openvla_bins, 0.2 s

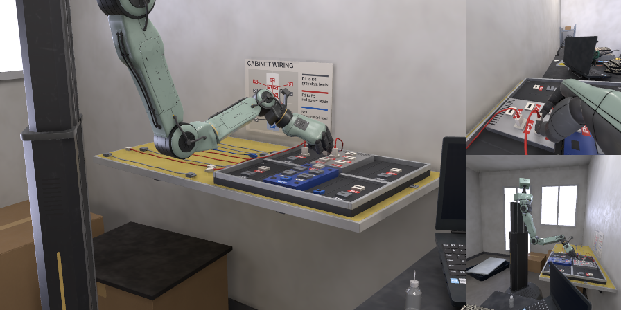R 296 -23 1864, 46 60 65, 75 14 -65, 3, tips 19 42 148, 21 74 151, 8 54 76, -13 52 67. Base. Camera 531, -2 -97 -24

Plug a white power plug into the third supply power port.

128 130 129 128 128 128 0 129 126 129 128 130 129 128 128 128 128 128 128 128 128 128
